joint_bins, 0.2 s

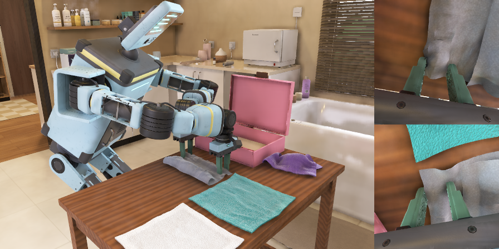R joints 115 23 -97 86 -97 80 -86, 552 -95 735, 0 -1 -100, -49 -87 1, 31. L joints 105 18 -92 116 72 -91 69, 369 17 735, -1 0 -100, -49 -87 0, 31. Torso joints 315. Base. Camera 754 -1196 1287, -28 91 -31, 96 29 -3

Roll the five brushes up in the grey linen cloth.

127 128 128 128 127 127 128 71 127 128 127 128 127 129 128 73 128 128 128 128
